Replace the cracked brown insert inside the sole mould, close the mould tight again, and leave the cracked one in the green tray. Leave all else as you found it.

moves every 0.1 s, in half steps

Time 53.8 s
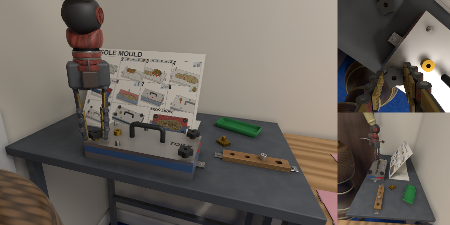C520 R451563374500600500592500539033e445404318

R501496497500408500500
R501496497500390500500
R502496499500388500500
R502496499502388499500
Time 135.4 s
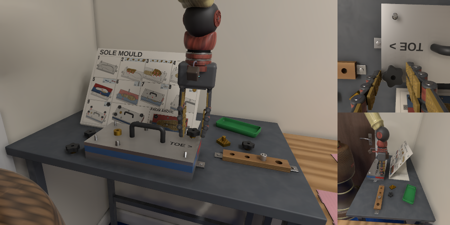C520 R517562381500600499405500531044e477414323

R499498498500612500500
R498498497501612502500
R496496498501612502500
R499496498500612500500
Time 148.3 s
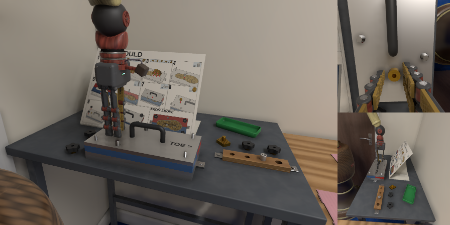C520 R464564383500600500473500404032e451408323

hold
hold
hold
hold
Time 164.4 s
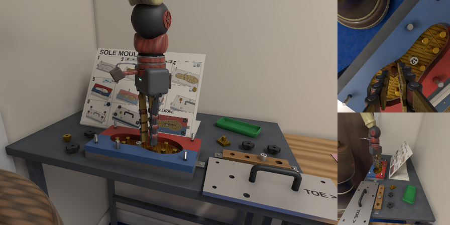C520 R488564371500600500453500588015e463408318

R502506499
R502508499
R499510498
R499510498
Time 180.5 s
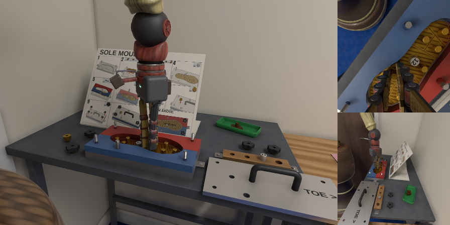C520 R489568371500600500458500591009e464410320

R499500496
R499500498
hold
hold
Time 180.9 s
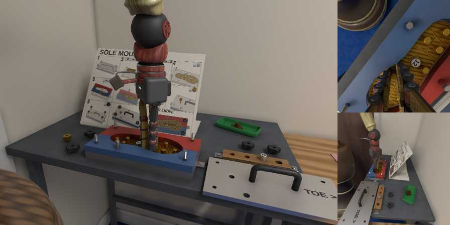C520 R488569371500600500458500591009e464410321

hold
R501498497
hold
R499502498
R499506498
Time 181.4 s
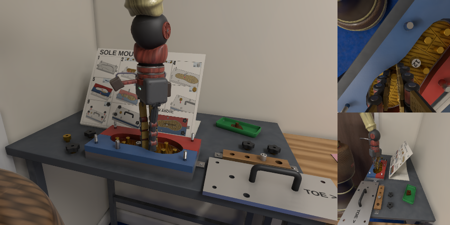C520 R488570371500600500458500591009e464410321

R499508498
R499506498
hold
R499496498
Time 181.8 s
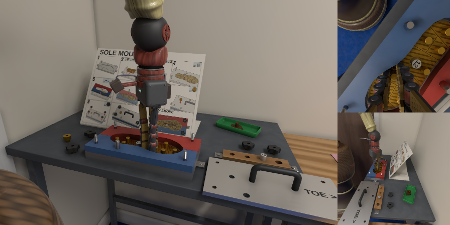C520 R488571371500600500458500591009e465411322

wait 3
R501496497
hold
R501498497500500500510
R501498497500500500504
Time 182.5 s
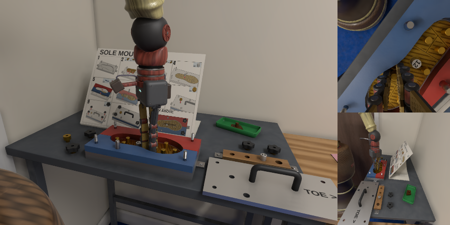C520 R488571371500600500458500591009e465411322

hold
R499496498
hold
hold
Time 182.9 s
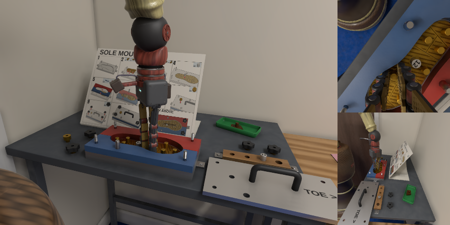C520 R488571371500600500458500591013e465411322

hold
hold
R499480496
R501462497501498502513
R504456495501488502500
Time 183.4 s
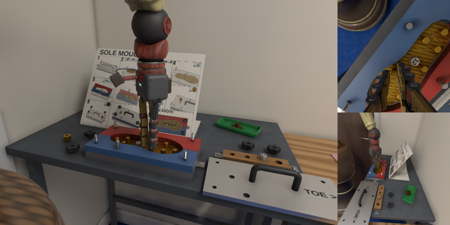C520 R489566371499600500456499590014e464409319

R514462493500472500500
R539468486499450498500
R563470479499430498500
R583474470500416500500
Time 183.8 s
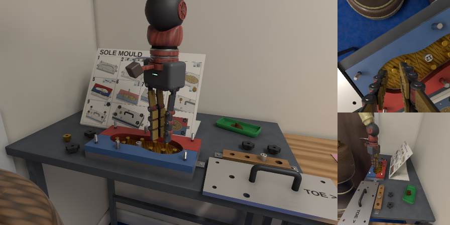C520 R498560368500600500423500564025e465405314

R596480466500408500500
R599488464499406498500
R599496464499406498500
R598500462498404497500
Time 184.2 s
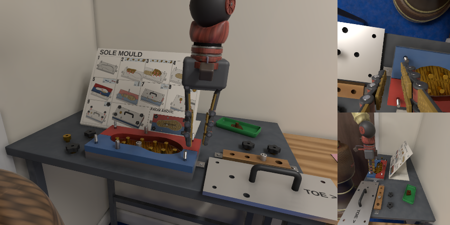C520 R520558360498600500400498500026e475406310

R599500464499404496500
R596500463499406496500
R596502463499406498500
R593504466499408498500
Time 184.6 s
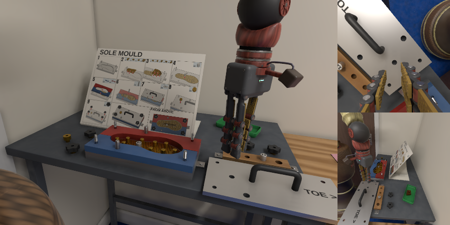C520 R541559353498600500424499435026e486410308

R587502467499416496500
R573500472499428496500
R557500478499442498500
R540500485499458498500
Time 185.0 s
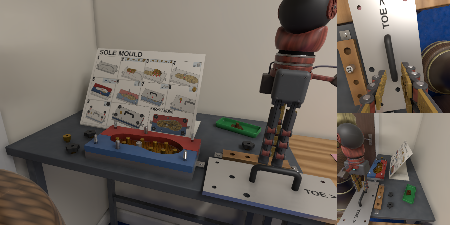C520 R556560348499600500464499407026e495414306

R525498490501472497500
R510496493501486497500
hold
hold
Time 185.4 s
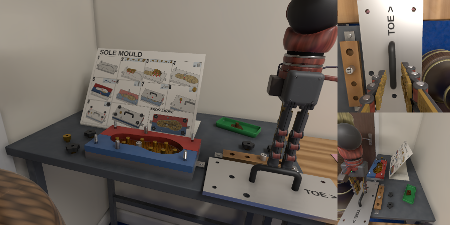C520 R559560347500600500473500404026e497415306

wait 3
R497496499
hold
hold
R497496499
hold
hold
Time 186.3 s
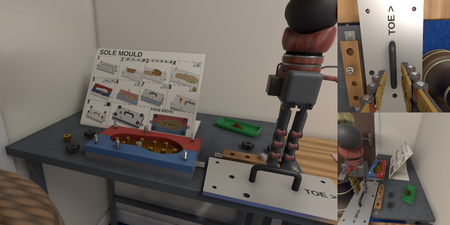C520 R559560347500600500473500404026e497415306

R499512498
R498526497
R496530498
R497522499
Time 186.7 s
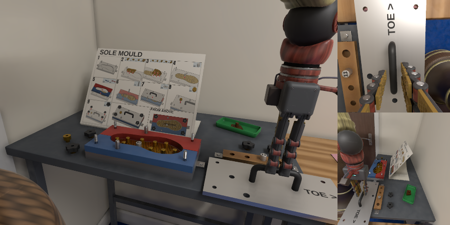C520 R559565347500600500473499404026e499418307

R497516499
R496510498
R496504498
hold
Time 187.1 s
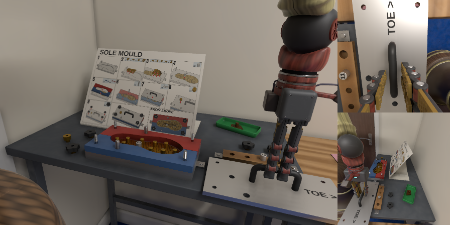C520 R558568347500600500473500404026e500419308

hold
R498498497500500500474
hold
hold
hold
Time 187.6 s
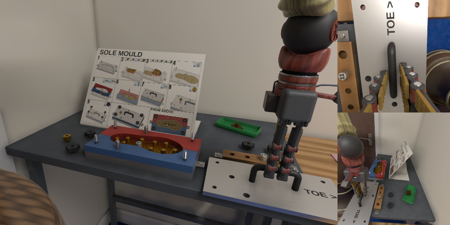C520 R558568347500600500473500404017e500419308

hold
hold
hold
hold
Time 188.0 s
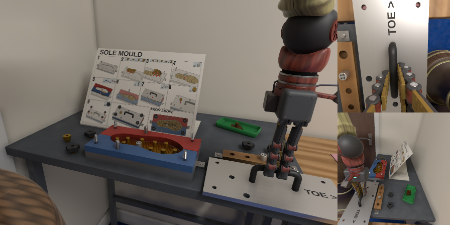C520 R559568347500600500473500404013e500419308

hold
hold
R496476498
R496452498
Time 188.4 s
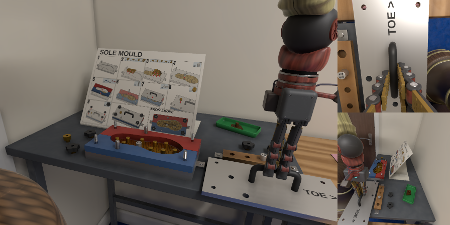C520 R558567346499600499473499404013e499419308

R497420502
R487394506
R465398517
R442418525
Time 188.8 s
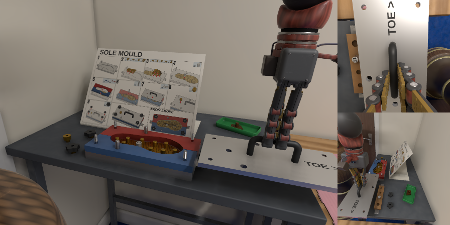C520 R553549349500600500473500404013e490409304

R419448534
R406468540
R398482543
R397488541
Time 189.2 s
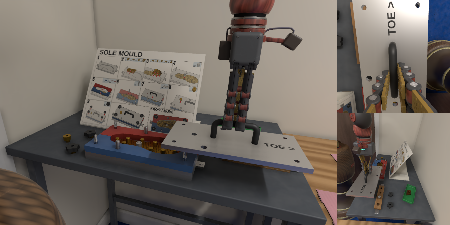C520 R533545357501600499473499404013e478403304

R397488541
R397488541
R397488541
R396490542501500502500
